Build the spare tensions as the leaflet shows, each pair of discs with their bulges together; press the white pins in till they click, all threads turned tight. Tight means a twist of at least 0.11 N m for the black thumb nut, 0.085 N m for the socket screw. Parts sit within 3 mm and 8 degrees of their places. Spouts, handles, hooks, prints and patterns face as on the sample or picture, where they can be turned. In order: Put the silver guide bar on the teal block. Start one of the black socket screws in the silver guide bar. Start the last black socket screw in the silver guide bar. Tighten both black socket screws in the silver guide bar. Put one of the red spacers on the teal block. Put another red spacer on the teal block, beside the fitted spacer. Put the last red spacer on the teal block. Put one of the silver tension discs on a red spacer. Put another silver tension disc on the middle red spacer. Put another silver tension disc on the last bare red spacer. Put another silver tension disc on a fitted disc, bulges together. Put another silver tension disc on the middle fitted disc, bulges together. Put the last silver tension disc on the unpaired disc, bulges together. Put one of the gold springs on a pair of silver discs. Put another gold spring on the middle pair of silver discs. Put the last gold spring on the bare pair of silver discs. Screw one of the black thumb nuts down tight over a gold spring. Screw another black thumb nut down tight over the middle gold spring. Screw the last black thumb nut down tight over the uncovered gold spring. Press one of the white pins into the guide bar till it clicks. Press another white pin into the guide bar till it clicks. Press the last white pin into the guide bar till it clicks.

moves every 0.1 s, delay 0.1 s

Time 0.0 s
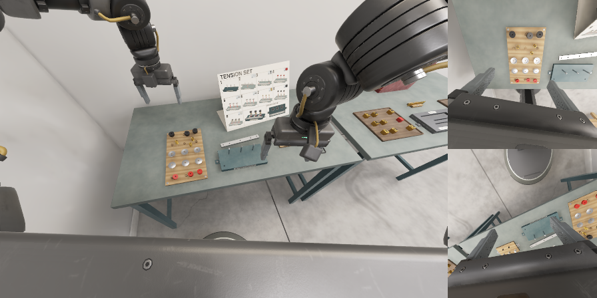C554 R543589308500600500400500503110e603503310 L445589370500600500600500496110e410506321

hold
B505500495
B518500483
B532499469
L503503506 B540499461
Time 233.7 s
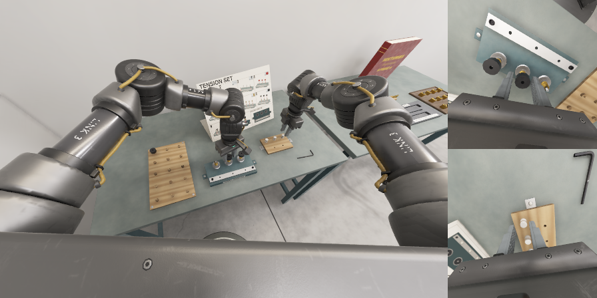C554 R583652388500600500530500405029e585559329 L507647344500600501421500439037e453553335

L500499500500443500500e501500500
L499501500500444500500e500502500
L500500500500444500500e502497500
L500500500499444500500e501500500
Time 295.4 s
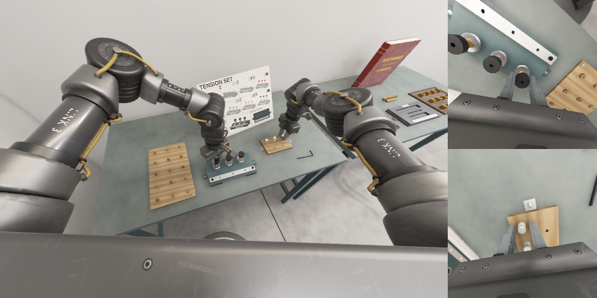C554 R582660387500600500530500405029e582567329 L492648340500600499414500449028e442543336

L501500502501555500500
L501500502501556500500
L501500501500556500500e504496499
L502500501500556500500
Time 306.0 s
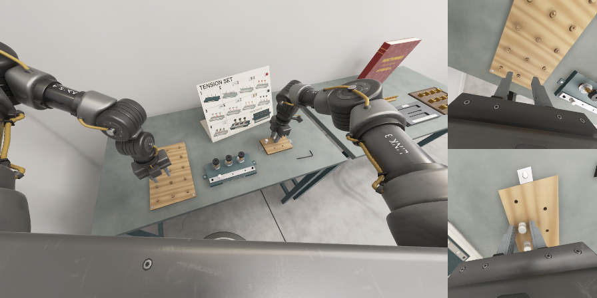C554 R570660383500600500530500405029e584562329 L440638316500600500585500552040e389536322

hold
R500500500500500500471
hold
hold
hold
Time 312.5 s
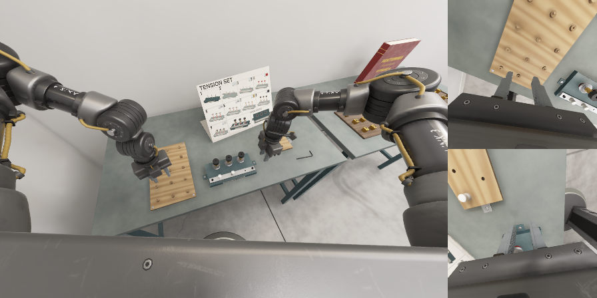C554 R550650351498600498530499405029e599552326 L440639316500600500585500552040e389536323

R516500553e476500508
R515499553e470501509
R512504544502500499500
R508513528
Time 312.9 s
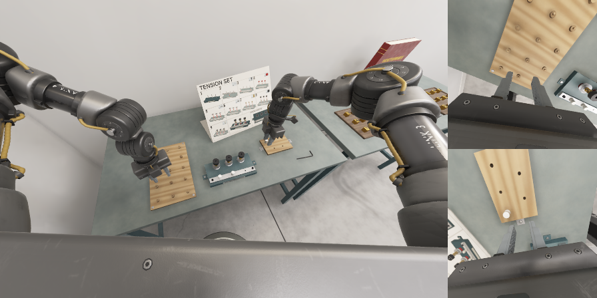C554 R557649373499600499530499405029e589551329 L440638316500600500585500552040e389536323

R503515513
R501509504
hold
hold
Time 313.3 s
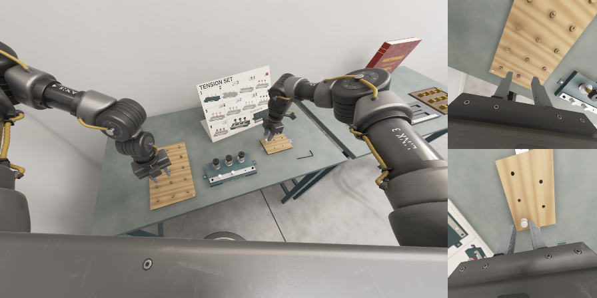C554 R559653381500600500530500405029e582556330 L440638316500600500585500552040e389536322

hold
R499508498
R499516497
R499518497
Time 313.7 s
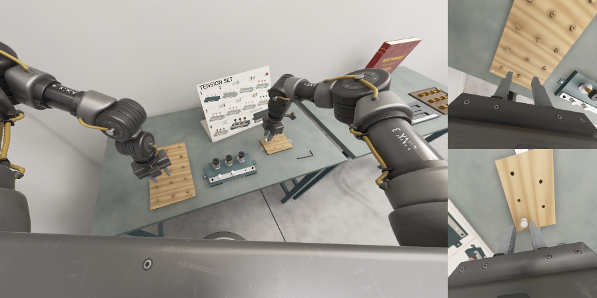C554 R559654380500600500530500405029e583557330 L440638316500600500585500552040e389536323

R500514498
R500508499
hold
R500500500
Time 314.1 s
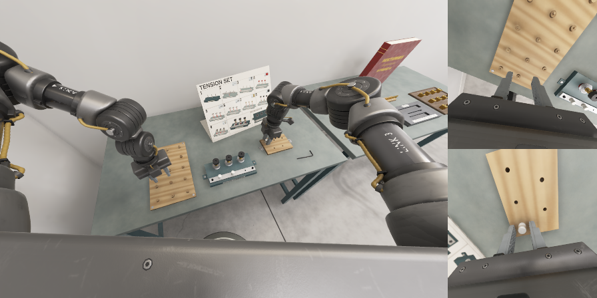C554 R559660379500600500530500405029e582561330 L440638316500600500585500552040e389536322

hold
R500500500500500499471
hold
hold
hold
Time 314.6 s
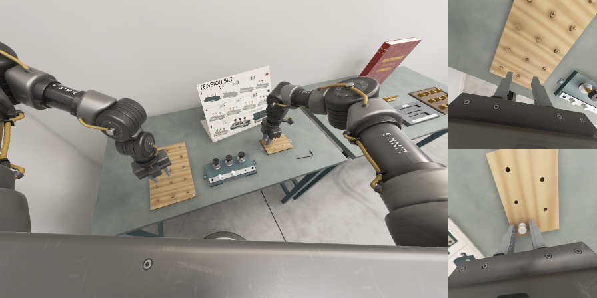C554 R559660380501600500530500405027e581561330 L440638316500600500585500552040e389536322

hold
hold
R500498499
R498487498
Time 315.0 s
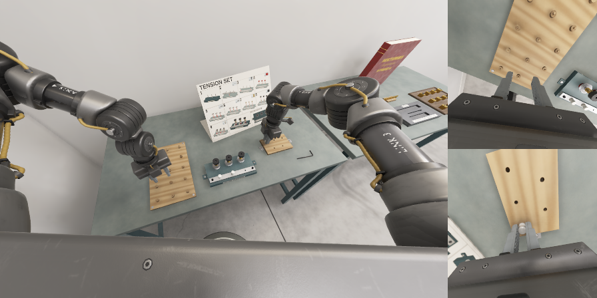C554 R559660380501600500530500405015e581561330 L440638316500600500585500552040e389536322

R495476494
R486473480
R477479466
R471487459
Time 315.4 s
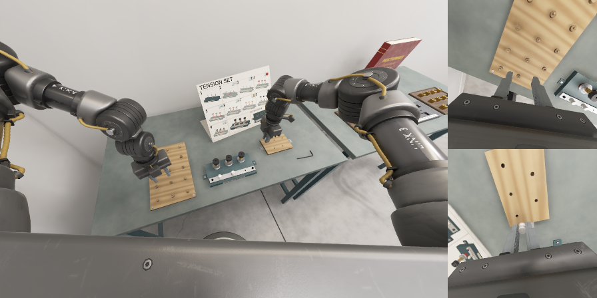C554 R555651374501600501530501405015e585555329 L440638316500600500585500552040e389536322

R469494457
R468497456e500497500
R468498456e495500501
R468498455e490502503
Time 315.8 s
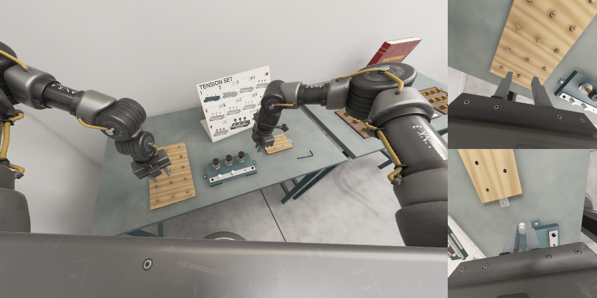C554 R542648356501600501530501405015e589552329 L440637316500600500585500552040e389535322

R468498456e487502502
R472500460e484503503
R475500466e483504503
R484505478e487506502
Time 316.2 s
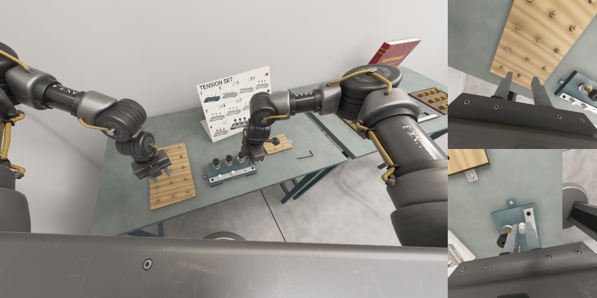C554 R529648339501600501530501405015e583553330 L440638316500600500585500552040e389536323

R493508490
R499510497
R500509499499500501500
R500505500
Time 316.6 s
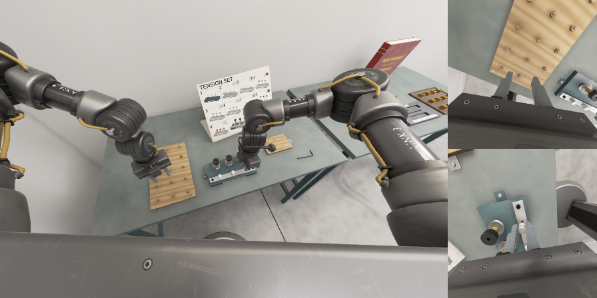C554 R526651334501600500530500405015e580556330 L440638316500600500585500552040e389536322

hold
hold
R501503500
R501505499
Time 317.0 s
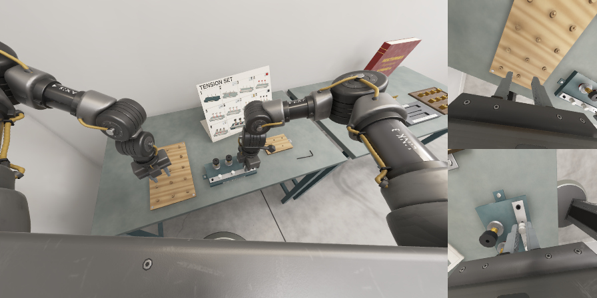C554 R526652334500600500530500405015e580557330 L440638316500600500585500552040e389536323

R501506499
R500506500
R500506500
R500507500
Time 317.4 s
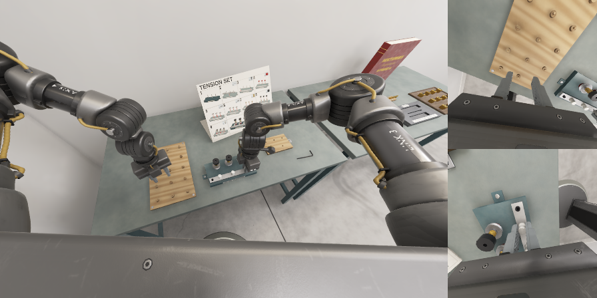C554 R526655334500600500530500405015e580558330 L440638316500600500585500552040e389536323

R500508500
R500509500
hold
R500505500
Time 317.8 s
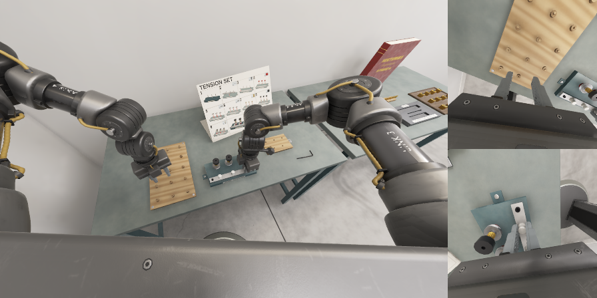C554 R526656335500600500530500405015e580560331 L440638317500600500585500552040e389536323

hold
hold
R500503500
R500502500
R500501500
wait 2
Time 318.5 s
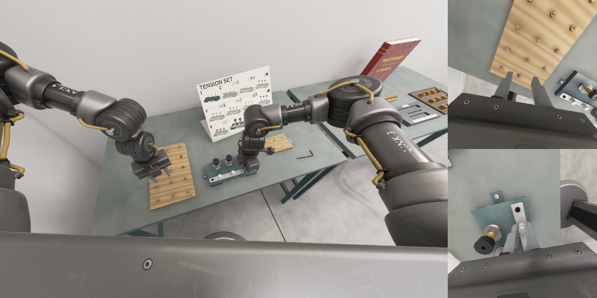C554 R526656334500600500530500405015e580560330 L440638316500600500585500552040e389536323

R500501500500500500512
hold
hold
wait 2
R500500499
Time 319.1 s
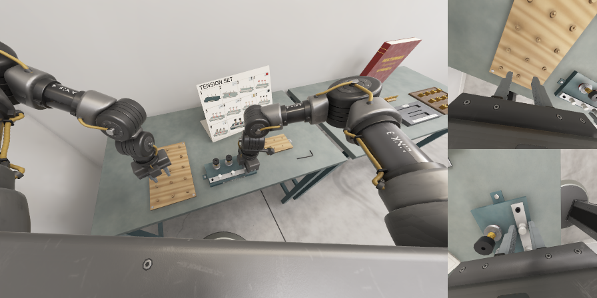C554 R526656334500600500530500405027e580560330 L440638316500600500585500552040e389536322

R501492499
R502479500
R508466503
R520458505e519456497
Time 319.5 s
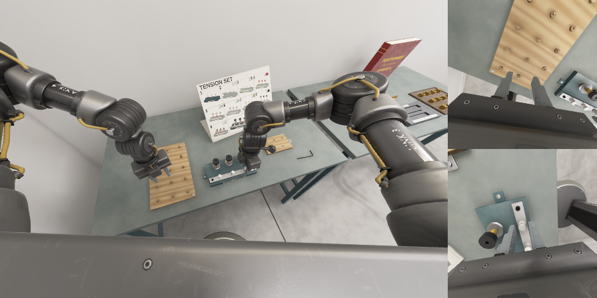C554 R527651334500600500530500405027e581557330 L440638316500600500585500552040e389536322

R534460507e529455492
R544469509e539467488
R550478510
R552480512500501500500
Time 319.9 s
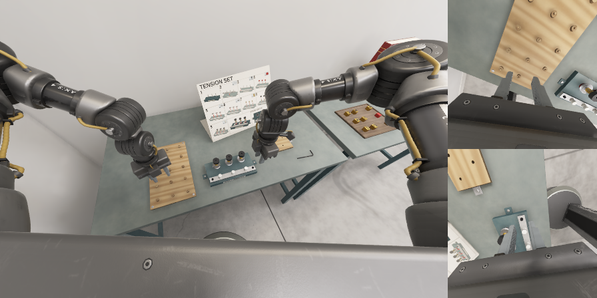C554 R542636338500600500530500405027e593542327 L440638317500600500585500552040e389536323

R545491509
R528504506
R513510503
hold
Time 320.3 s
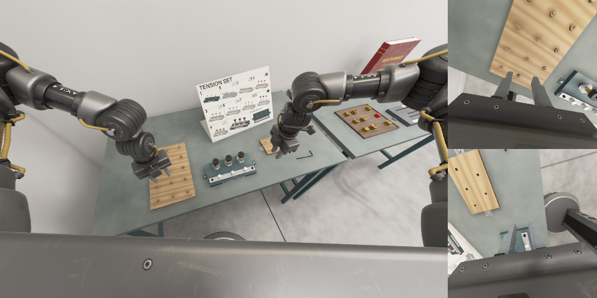C554 R557634341500600500529500404027e608539321 L440638316500600500585500552040e389536323

R501501500
hold
hold
hold
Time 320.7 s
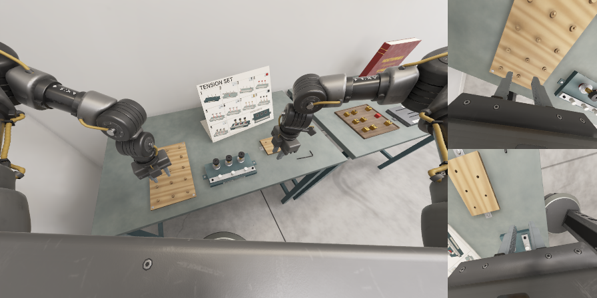C554 R558635341500600500529500404027e609540321 L440638316500600500585500552040e389536323

hold
hold
hold
hold
R500500500
